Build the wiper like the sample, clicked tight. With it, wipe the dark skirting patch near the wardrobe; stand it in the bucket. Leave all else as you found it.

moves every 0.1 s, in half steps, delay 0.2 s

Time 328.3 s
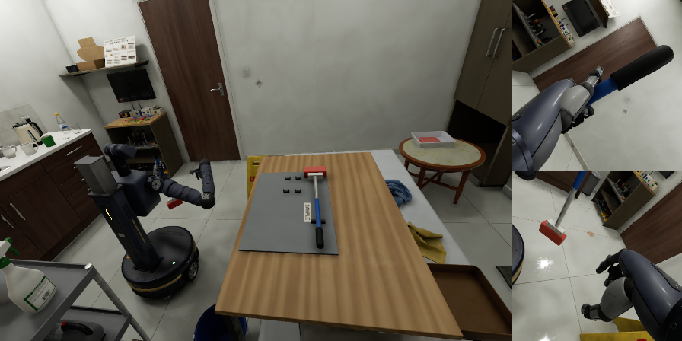C531 R362732616493599508436490576042t515508624i515585625m507543574r490540566l479539560e396708521 L295697649576472559563511423000t564403578i522461561m506461552r488463547l472465552e217764623

B501500495
hold
B500500499
hold
B500500499
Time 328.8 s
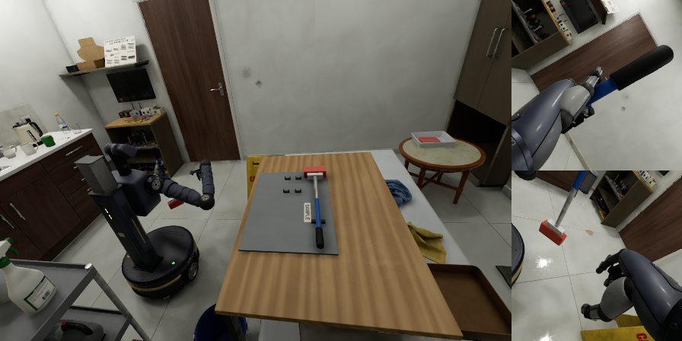C531 R364732615493599508437490577042t515508624i515585625m507543574r490540566l479539560e395708520 L297697649577472557562511422000t564403578i522461561m506461552r488463547l472465552e219764625

hold
B501500498
B501500497
B501500496
B501500496
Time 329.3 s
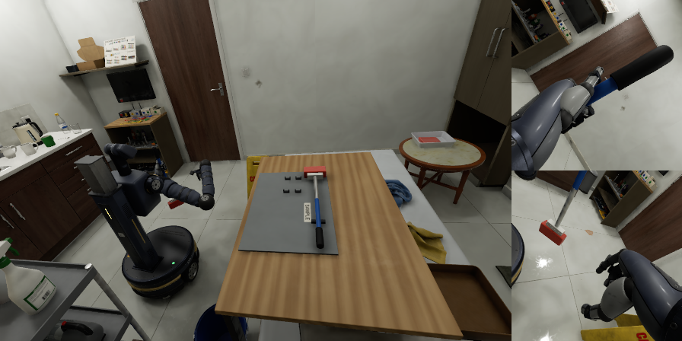C531 R364732615493599508437490577042t515508624i515585625m507543574r490540566l479539560e395708519 L297697649577472557562511422000t564403578i522461561m506461552r488463547l472465552e219764625

B501500496
B501500495
B501500494
B501500494
B501500494
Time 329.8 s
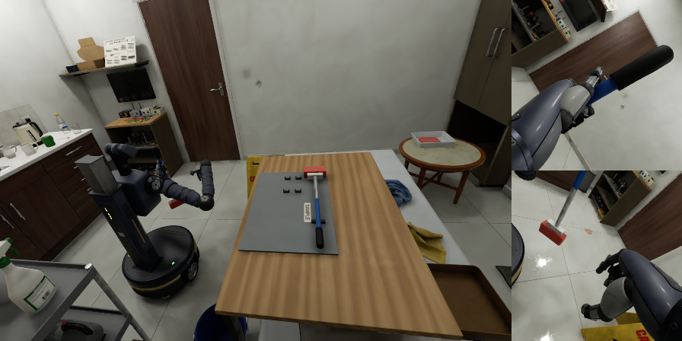C531 R365732614494599508439490578042t515508624i515585625m507543574r490540566l479539560e395708517 L299697649578472556560511421000t564403578i522461561m506461552r488463547l472465552e220764626

B501500493
B502500493
B502500493
B502500492
B501500491
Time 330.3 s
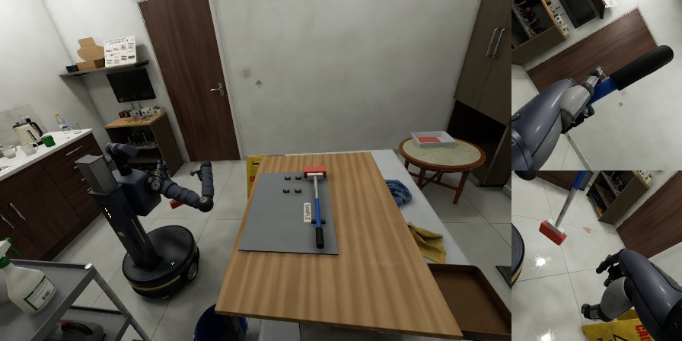C531 R367732612494599508441490580042t515508624i515585625m507543574r490540566l479539560e394708515 L301697649579472554558511419000t564403578i522461561m506461552r488463547l472465552e223764628

B502500491
B502500492
B502500492
B502500491
B502500491
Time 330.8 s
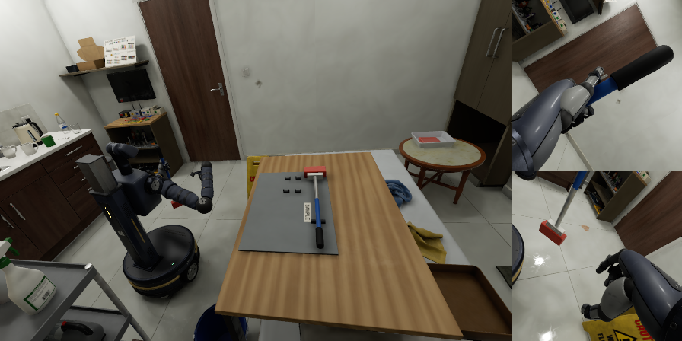C531 R369732609494599508443490582042t515508624i515585625m507543574r490540566l479539560e393708512 L305697649581472551556511418000t564403578i522461561m506461552r488463547l472465552e225764630

B502500491
B502500491
B502500491
B502500491
B502500491
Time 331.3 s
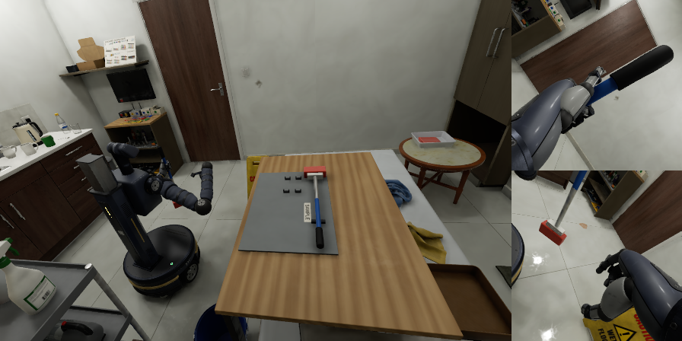C531 R371732607494599509446490583042t515508624i515585625m507543574r490540566l479539560e392708508 L308697648583472549553511416000t564403578i522461561m506461552r488463547l472465552e228764633

B502500491
B501500491
B501500492
B502500492
B502500492
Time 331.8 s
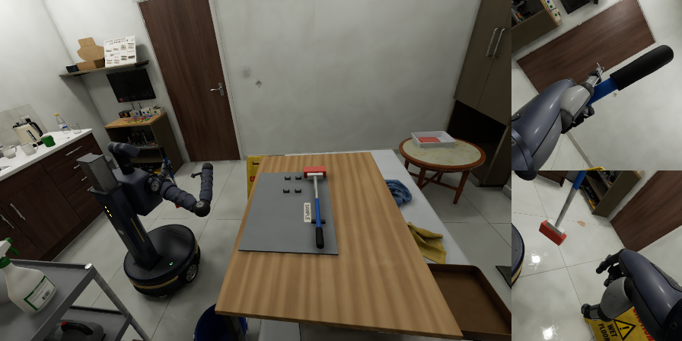C531 R373732604495599509449490585042t515508624i515585625m507543574r490540566l479539560e391708505 L312697647584472546550511414000t564403578i522461561m506461552r488463547l472465552e231764634

B502500492
B501500493
B501500494
B501500494
B502500494
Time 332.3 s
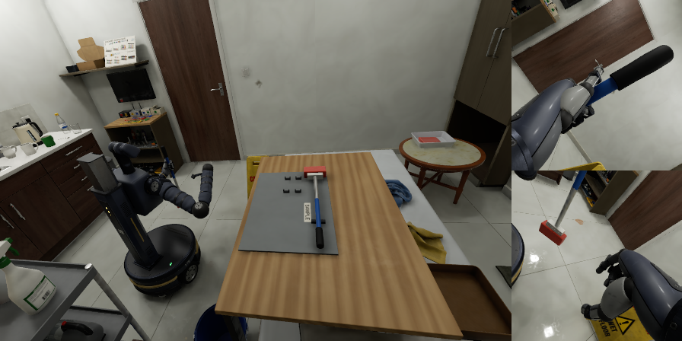C531 R375732602495599509451490587042t515508624i515585625m507543574r490540566l479539560e390708502 L315697647586472544548511413000t564403578i522461561m506461552r488463547l472465552e234764636

B501500495
B501500496
B501500496
B501500496
B500500497
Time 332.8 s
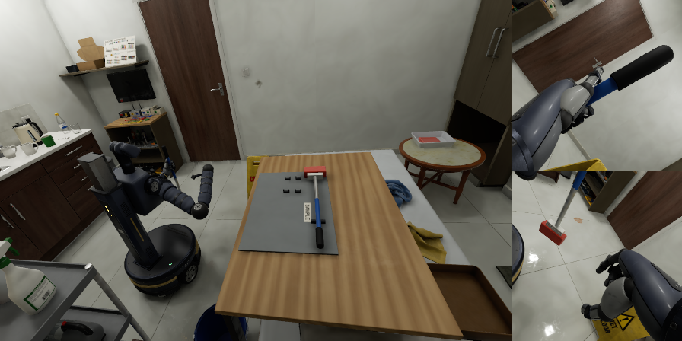C531 R376732600495599509453490588042t515508624i515585625m507543574r490540566l479539560e389708500 L316697646586472542546511412000t564403578i522461561m506461552r488463547l472465552e235764637

B500500498
B501500498
hold
hold
B501500492
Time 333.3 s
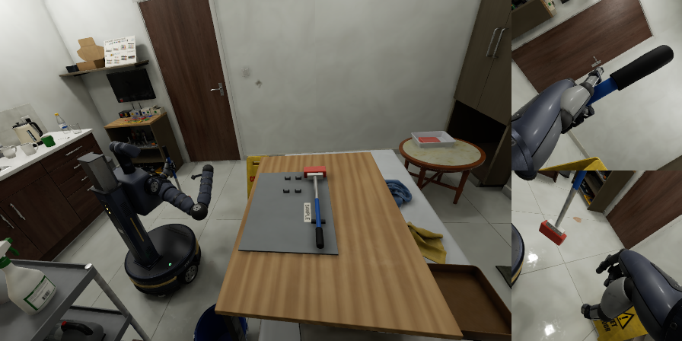C531 R376732599495599509454490588042t515508624i515585625m507543574r490540566l479539560e388708500 L318697646587472541545511411000t564403578i522461561m506461552r488463547l472465552e236764638

B504500478
R501500497 B507500465
B508500466
B505500479
R499500503
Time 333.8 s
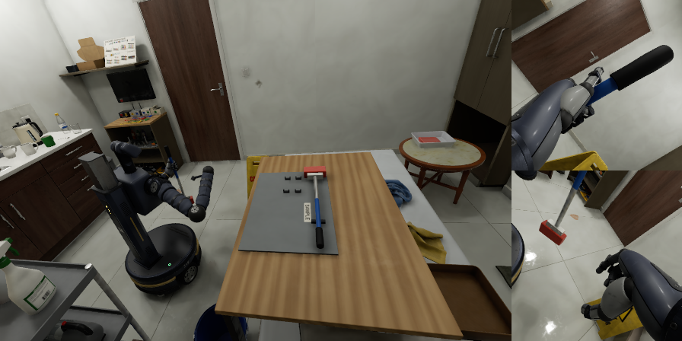C531 R380732593496599509460490591042t515508624i515585625m507543574r490540566l479539560e384709492 L325697644590472535539511408000t564403578i522461561m506461552r488463547l472465552e244764642

B500500499
B500500498
B501500495
B502500493
B502500491
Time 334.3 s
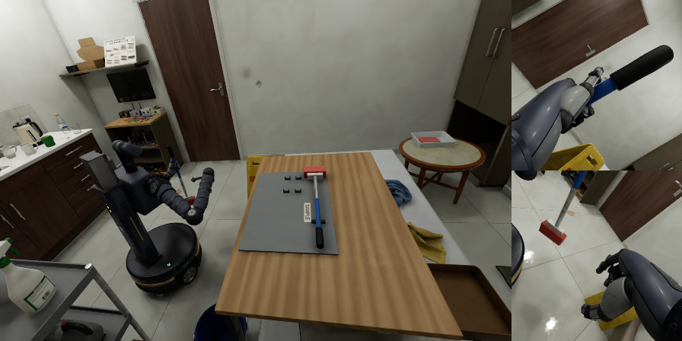C531 R381732591496599509463490592042t515508624i515585625m507543574r490540566l479539560e383708490 L327697643590472532536511407000t564403578i522461561m506461552r488463547l472465552e246764643

B502500490
B502500488
B503500487
B503500486
B503500485
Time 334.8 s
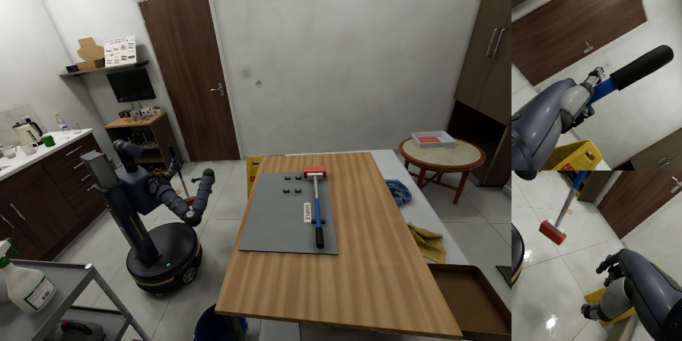C531 R383732587496599510466490593042t515508624i515585625m507543574r490540566l479539560e381708486 L331697642592472529533511406000t564403578i522461561m506461552r488463547l472465552e250764645

B503500484
B504500483
B504500483
B504500482
B504500482
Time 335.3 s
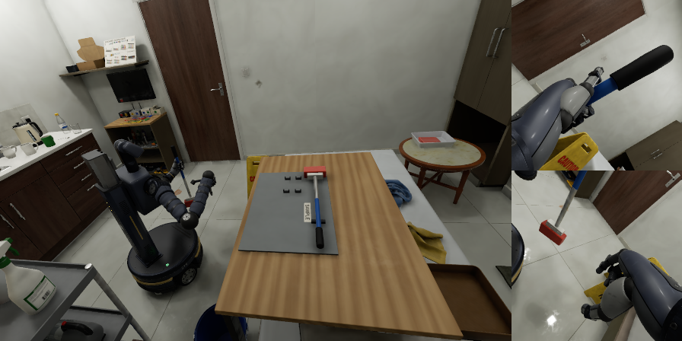C531 R385732582497599510472490595042t515508624i515585625m507543574r490540566l479539560e378708481 L337697639593472523527511404000t564403578i522461561m506461552r488463547l472465552e256764647

B504500482
B504500483
B503500483
B503500483
B503500483
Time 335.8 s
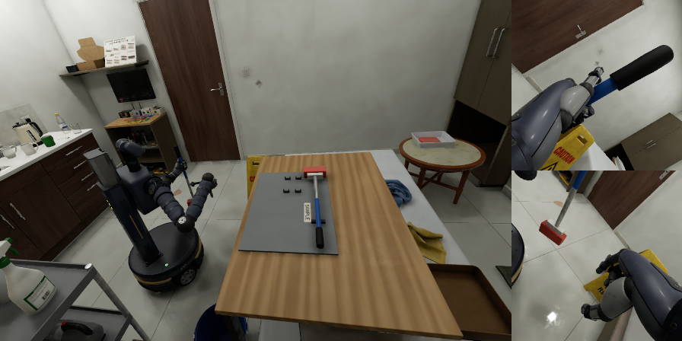C531 R388732576498599510478490597042t515508624i515585625m507543574r490540566l479539560e373708476 L343697636594472517521511403000t564403578i522461561m506461552r488463547l472465552e263764649

B504500484
B504500486
B503500487
B502500488
B502500489
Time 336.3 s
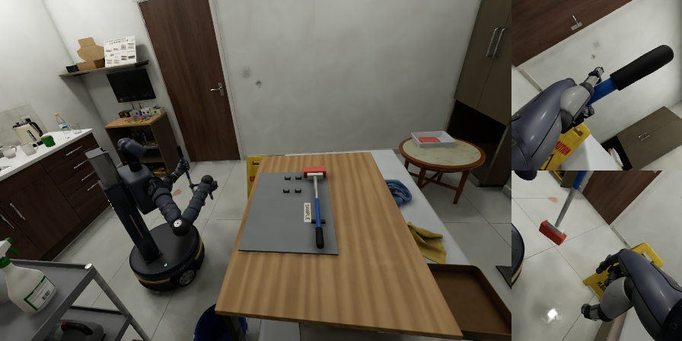C531 R390732570498599510484490598042t515508624i515585625m507543574r490540566l479539560e369708471 L348697633595472512515511402000t564403578i522461561m506461552r488463547l472465552e269764651

B502500490
B502500492
B502500494
B501500495
hold
